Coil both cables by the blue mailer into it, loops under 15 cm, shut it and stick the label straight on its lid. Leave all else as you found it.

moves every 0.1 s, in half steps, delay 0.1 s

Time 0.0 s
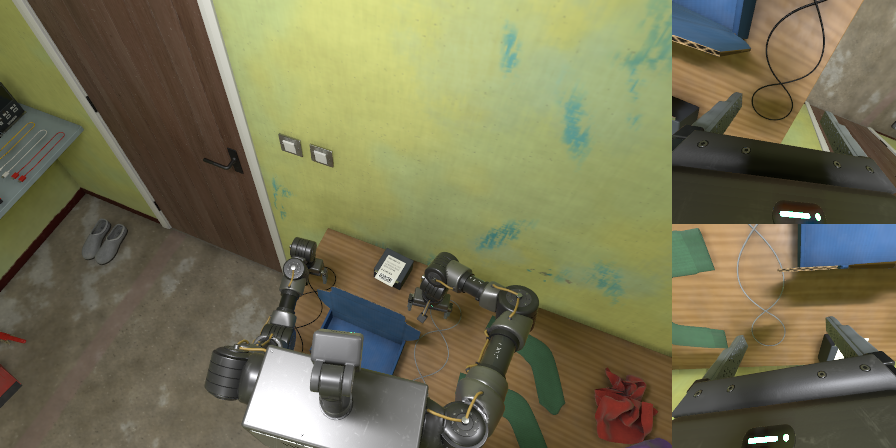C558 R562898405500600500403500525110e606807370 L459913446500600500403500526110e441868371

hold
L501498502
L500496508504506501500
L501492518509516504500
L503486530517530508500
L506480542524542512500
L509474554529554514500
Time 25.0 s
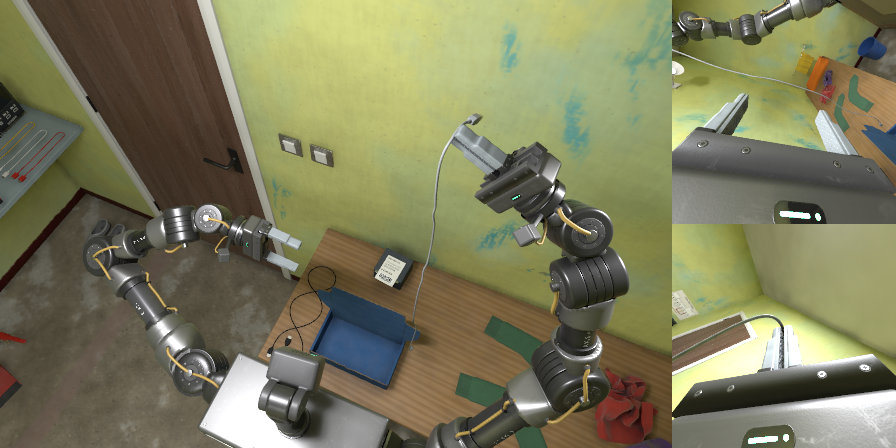C558 R536630366422456545539410480003e593721308 L471749381591515460483598498094e349769397

R433474513502508506500 L529470485502500491500
R434476511502508506500 L529470485502500491500
R432476511502508506500 L529472485501500489500
R433476513500508506500 L527472486501502489500
R434476515500508506500 L527472486501502489500
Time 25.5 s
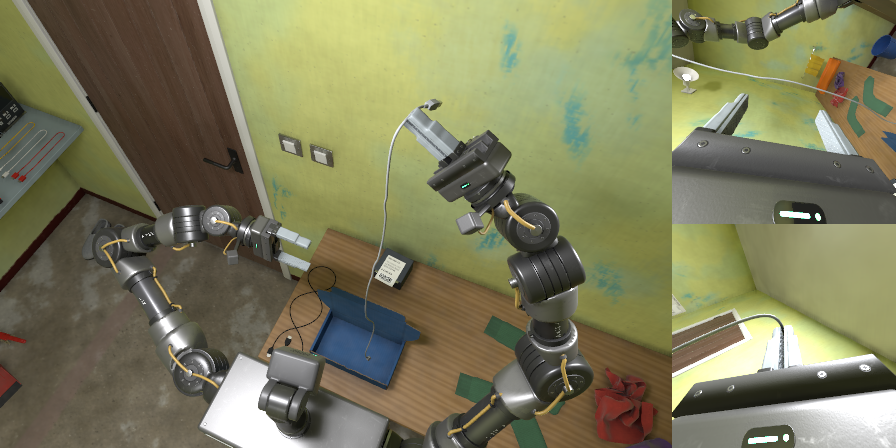C558 R520624369428452550542412477003e585716311 L478742378591509460490600499094e355766401

R435476513502508506500 L527472486502500491500e525482514
R435476513502508506500 L527472486502500491500e524480512
R441478511502508506500 L525474486500500492500
R454482507502506506500 L520480490500500492500
R470488505501504504500 L513486494
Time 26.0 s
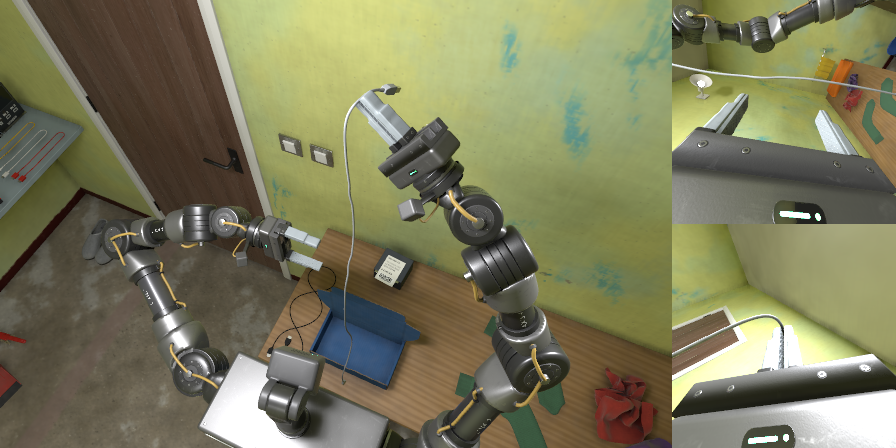C558 R505619373433449554544414473003e573710313 L484736375591502459498600500094e362763405

R486494502
hold
hold
L501500498
hold
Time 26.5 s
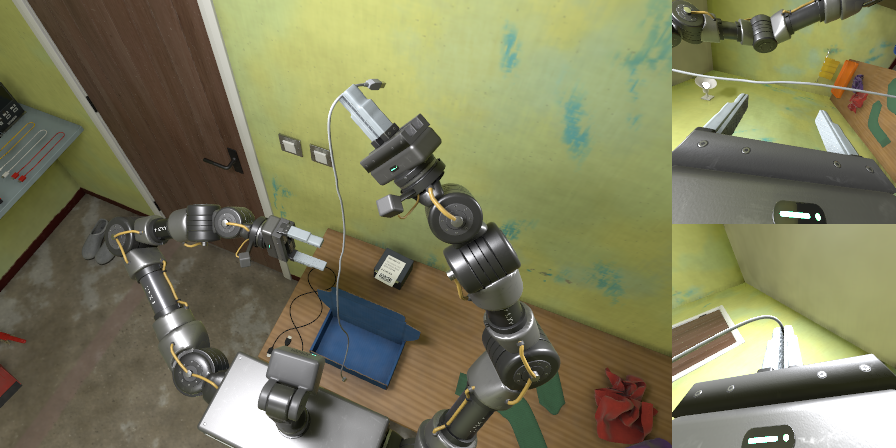C558 R501617373435448555545415472003e570708314 L486734374591500460500600500094e364762406

hold
hold
hold
hold
hold
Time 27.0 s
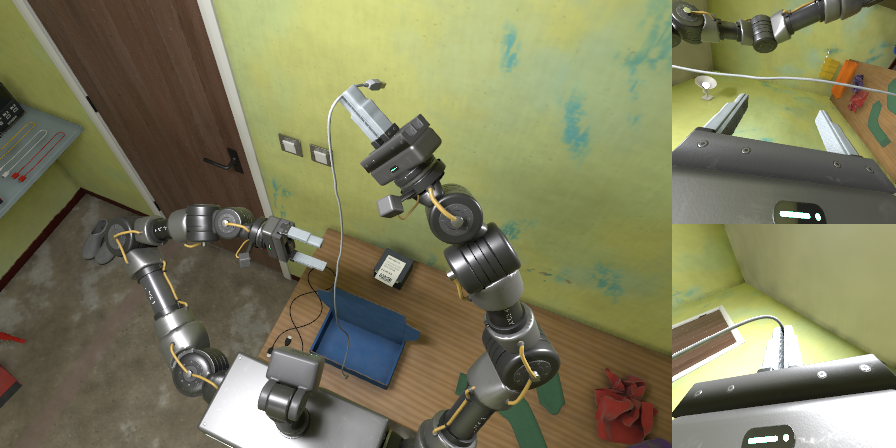C558 R500617373435448555545415472003e570708314 L486734374592500460500600500094e364762406

hold
hold
hold
hold
hold
